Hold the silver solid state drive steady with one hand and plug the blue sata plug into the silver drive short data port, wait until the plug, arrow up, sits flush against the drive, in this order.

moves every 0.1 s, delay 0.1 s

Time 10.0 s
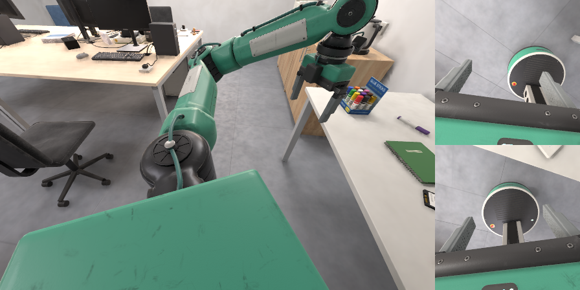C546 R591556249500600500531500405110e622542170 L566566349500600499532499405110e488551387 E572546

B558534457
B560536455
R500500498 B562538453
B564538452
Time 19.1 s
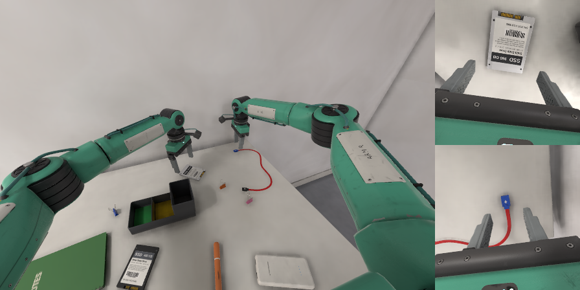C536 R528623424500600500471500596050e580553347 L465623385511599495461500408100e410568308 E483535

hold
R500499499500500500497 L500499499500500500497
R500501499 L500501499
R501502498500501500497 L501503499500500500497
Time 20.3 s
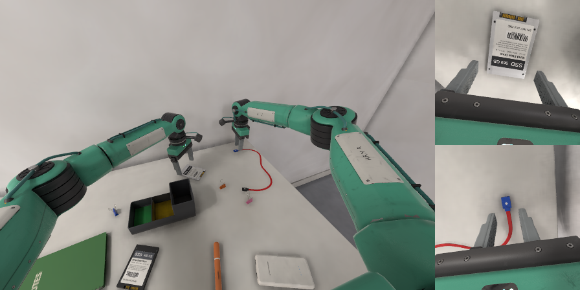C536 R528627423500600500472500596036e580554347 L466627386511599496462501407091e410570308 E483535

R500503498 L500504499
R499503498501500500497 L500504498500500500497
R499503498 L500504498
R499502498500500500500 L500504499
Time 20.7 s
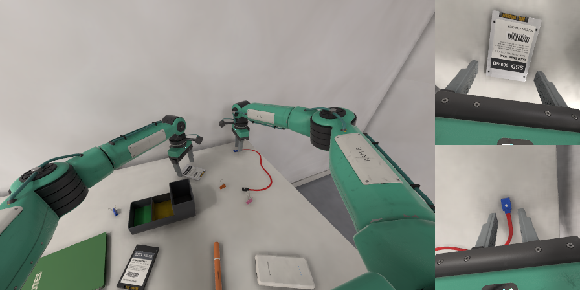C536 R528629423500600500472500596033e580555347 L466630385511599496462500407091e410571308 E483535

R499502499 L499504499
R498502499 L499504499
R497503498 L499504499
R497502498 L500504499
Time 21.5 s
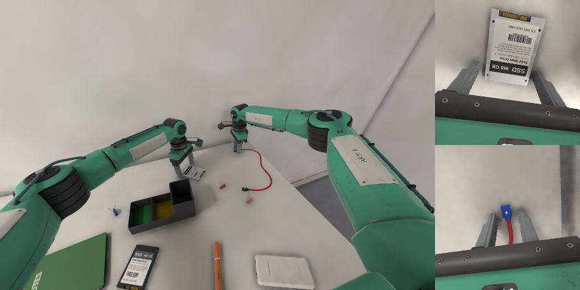C536 R527632423500600500473500596033e579557347 L466633386511599496462500407088e411573308 E483535

R500499499
hold
hold
R499498498
hold
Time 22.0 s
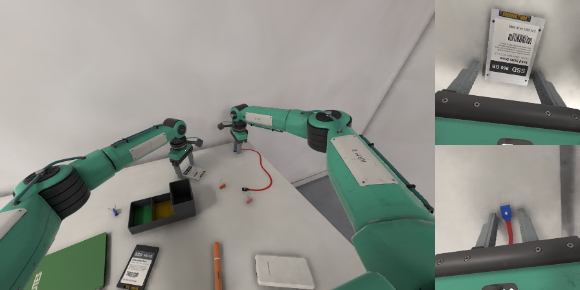C536 R527632423500600500473500596033e579557347 L466633386511599496462500407088e411573308 E483535

hold
hold
R500498499500501500467 L499499499500500500460
L499499499500500500460
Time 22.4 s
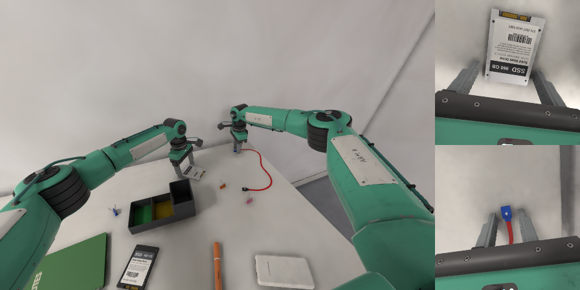C536 R526632423500600500473500596031e579557347 L466633386511599496462500407088e411573308 E483535

L500499498500500500460
L500499498500500500490
L500499499500500500490
L499499499500500500490
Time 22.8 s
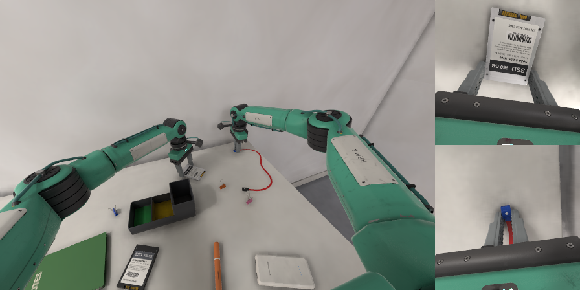C536 R527632423500600500474500596014e579557347 L466633386511599495462500407069e411573308 E483535

hold
hold
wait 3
R500487497500499500500 L501499498501498500500
R500473496 L501499497501496500500
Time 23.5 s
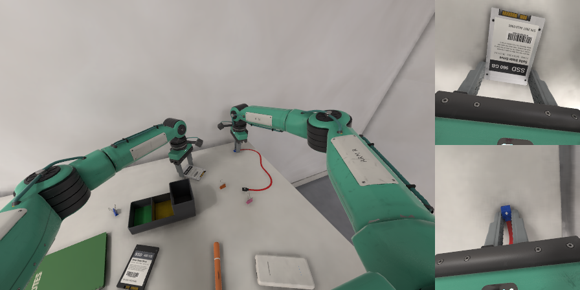C536 R527632423500600500473500596014e579557347 L466633386511599495462500407069e411573308 E483535

R499458495501499500500 L502499496500494500500
R499450493 L502499496500493500500
R499446491500499500500 L503499496500493500500
R497446487 L503499496500493500500
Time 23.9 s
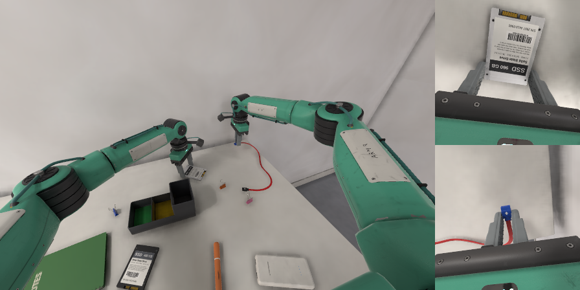C536 R526617421500600501472499596014e582550346 L467633385512599496469500405069e410574307 E483535

R495449482 L503499496500493500500
R492453476 L503499496501492500500
R488464466500501500500 L503499496501492500500
R484476458500502500500 L503499496500492500500
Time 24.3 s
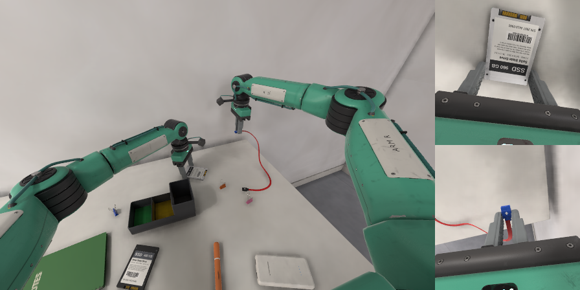C536 R525596415500600501471499596014e586540343 L469633384512599498480500402069e409574307 E483535

R482493453499503500500e512489493 L503499496500493500500
R481508453499504500500 L503499496500493500500
R480521455499505500500 L502499497500493500500
R479528458499506500500 L502499497500494500500
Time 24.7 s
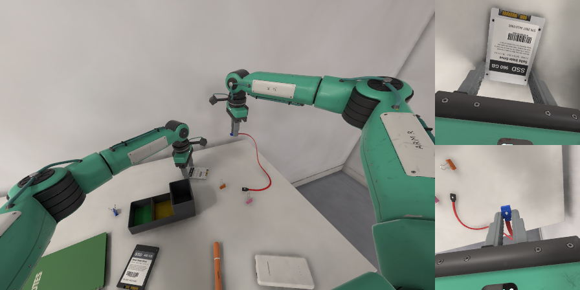C536 R518592397500600501475499597014e592534340 L470633382512599499491500400069e408575307 E483535

R478534463499507500500 L501499497500496500500
R478537469500508500500 L500499498500497500500
R479542477500509500500 L500499499
R480545484500509500500
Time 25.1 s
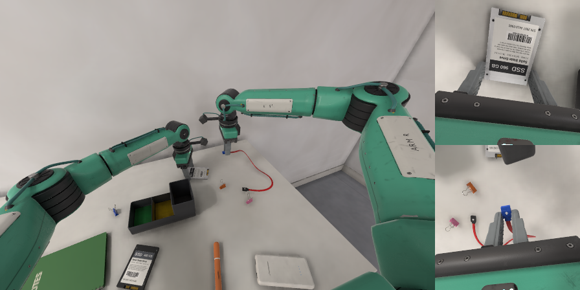C536 R509606382500600500485500599014e592538341 L471633382512599500497500400069e408575307 E483535

R482543491500508500500
R485536496500507500500
R490527499500506501500e486511506
R493519500501504501500e490508504
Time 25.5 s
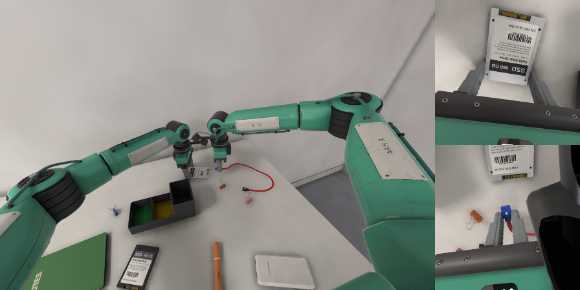C536 R502624377501600500497500600014e586545344 L471633382512599500498500400069e408575306 E483535

R496509500501502500500
hold
hold
hold
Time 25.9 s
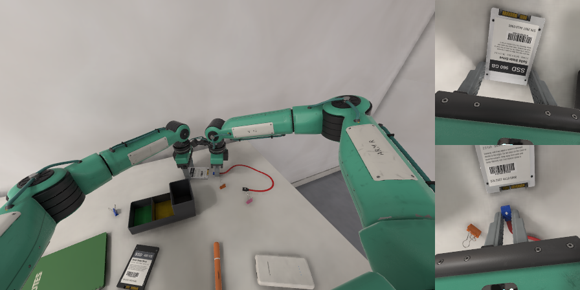C536 R500629378500600500501500600014e583547345 L471633382512599500498500400069e408575306 E483535

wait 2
R498499500
R496500500
R495501500500500501500
R495501500
R495501501
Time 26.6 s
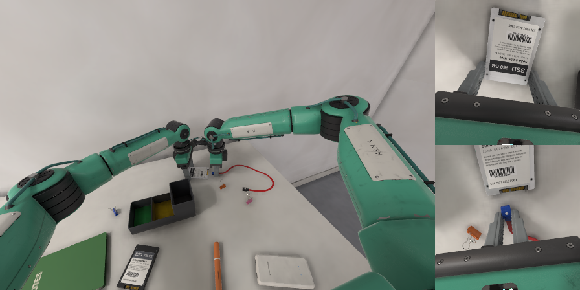C536 R499630378500600500501500600014e582547345 L471633382512599500498500400069e408575307 E483535

R495501500
R495502500
R496502500
R496503500
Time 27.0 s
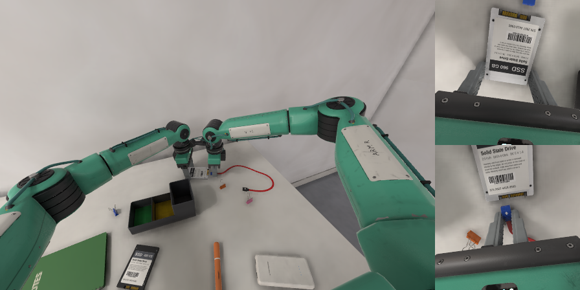C536 R497631379500600500501500600014e581548346 L471633382512599500498500400069e408575306 E483535

R497503500
R497503500
R496502500
R500499499
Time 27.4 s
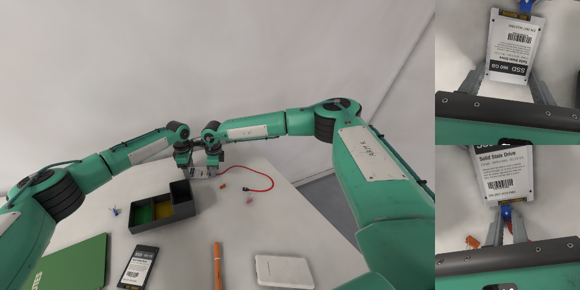C536 R496632379500600500501500600014e579549346 L471633382512599500498500400069e408575307 E483535

R501499498
hold
hold
hold
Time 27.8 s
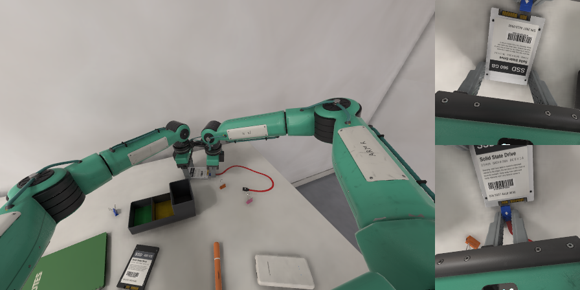C536 R496632379500600500501500600014e579549346 L471633382512599500498500400069e408575306 E483535

hold
hold
R500498499
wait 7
R499500499500501500500
R498500499500502500500
R497499499500502500500
R496499499
R495499499
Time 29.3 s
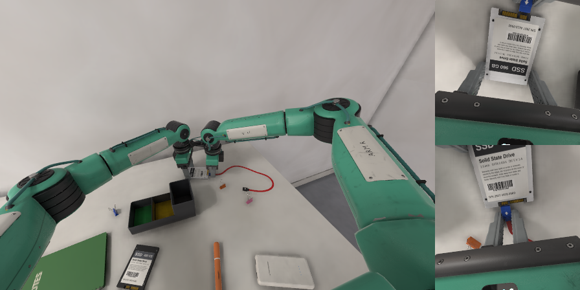C536 R495632379499600500503500600014e579549346 L471633382512599500498500400069e408575307 E483535

R495499499 L501499498
R494499499 L502499498
R494499499 L503499498
R493499499 L504499499
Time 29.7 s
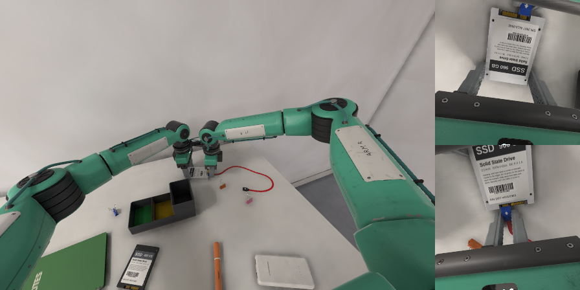C536 R494632379500600500503500600014e577549347 L471633382512599500498500400069e408575307 E483535

R493499499
R493499499500500501500 L505500498
hold
hold
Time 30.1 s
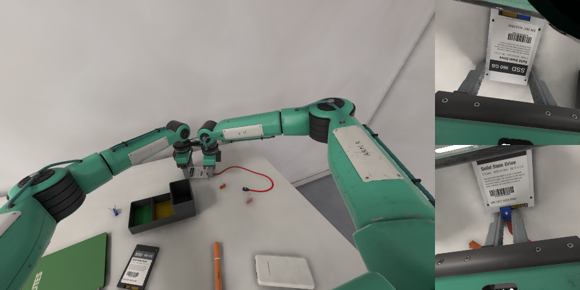C536 R493632379501600500504500600014e576549347 L471633382511599500498500400069e408575307 E483535

hold
R496499499
R498499499 L503500498
R499499499 L502500498
R500499499
R501499499501500501500 L501499498
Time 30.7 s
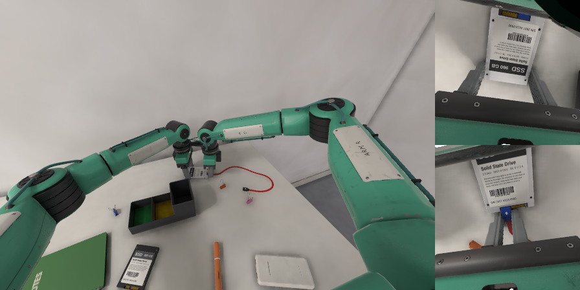C536 R493632379500600500504500600014e576549347 L471633382512599500498500400069e408575307 E483535

R501499499
R501499499
hold
hold
hold
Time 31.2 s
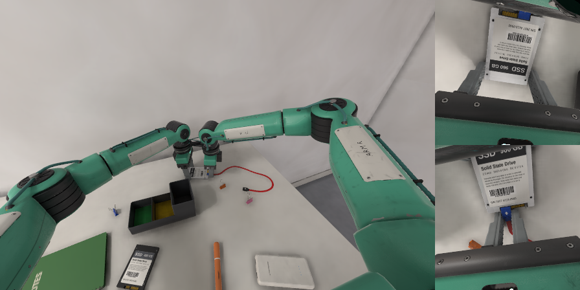C536 R494632379500600500503500600014e577549347 L471633382512599500498500400069e408575306 E483535

R500499499500500500522 L499499499500500500523
hold
hold
R499499499
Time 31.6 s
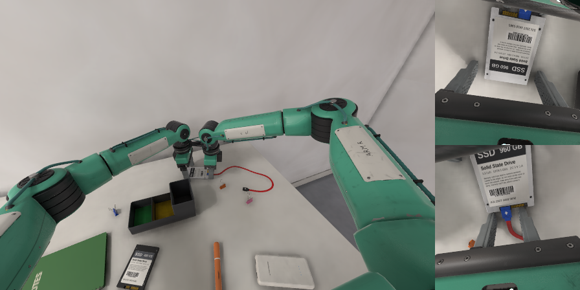C536 R494632379499600500503500600036e577549347 L471633382512599500498500400092e408575306 E483535

R499498499 L500498499
R499490499 L500491499
R500481499 L500482499
R502471499 L499471498
R505465498 L497466498
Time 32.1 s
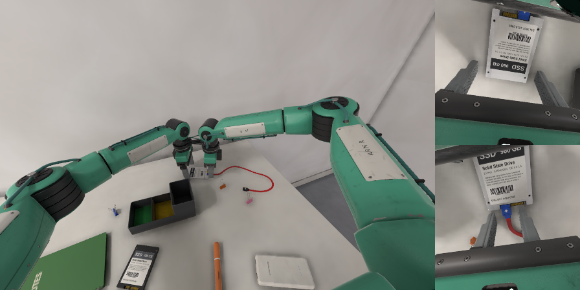C536 R494629379499600500503500600036e578547346 L471630382512599500498500400092e408573307 E483535

R508462498 L496463499
R511463499 L496463499e501481502
R512467499 L496467499e500480501
R511473498e508488495 L496472499e501485501
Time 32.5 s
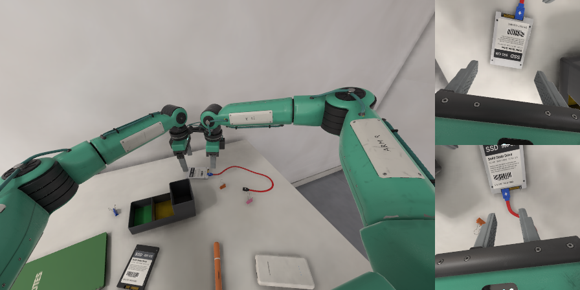C536 R497614379499600500503500600036e583541344 L470615382512599500498500400092e407566307 E483535

R509480499 L496479499
R505485499 L497484499
R503493498 L498493499
hold
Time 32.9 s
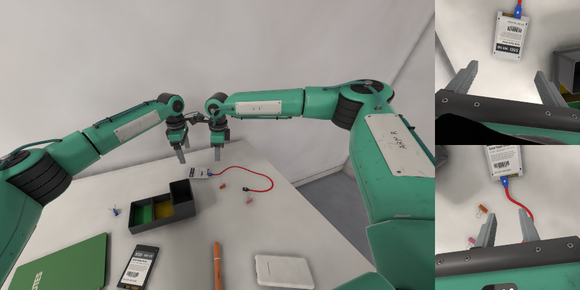C536 R501605379499600500503500600036e586536342 L468606382512599500498500400092e406561307 E483535

hold
L500499498
hold
hold
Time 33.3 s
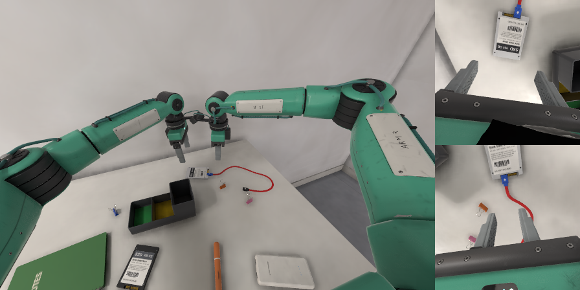C536 R501605379499600500503500600036e587536342 L468605382512599500498500400092e406561307 E483535

hold
hold
hold
hold
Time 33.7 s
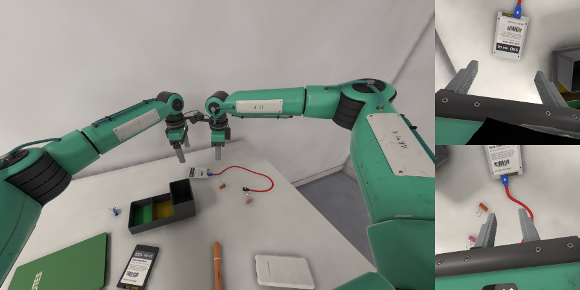C536 R501605379499600500503500600036e587536342 L468605382512599500498500400092e406561307 E483535

hold
hold
hold
hold
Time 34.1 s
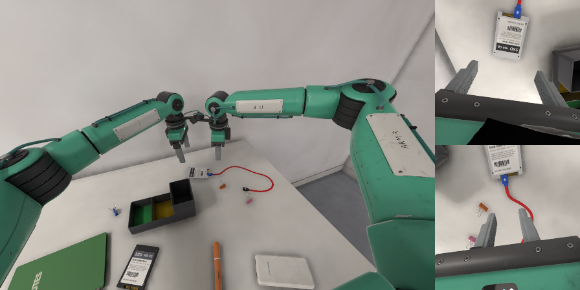C536 R501605379499600500503500600036e587536342 L468605382512599500498500400092e406561307 E483535

done
